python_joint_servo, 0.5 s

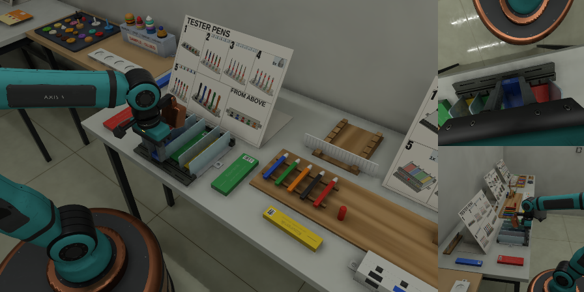R joints 9 -27 135 0 71 -26, 367 -47 38, 1 0 -100, -29 96 0, 33. Base. Camera 155 -769 734, 37 63 -68, 84 -54 -5
arm.servo_j([0.156, -0.467, 2.359, 0.006, 1.241, -0.454])
arm.gripper.move(0.033)
base.move(0.000, 0.000, 0.000)

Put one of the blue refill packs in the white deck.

arm.servo_j([0.157, -0.468, 2.360, 0.005, 1.241, -0.455])
arm.gripper.move(0.048)
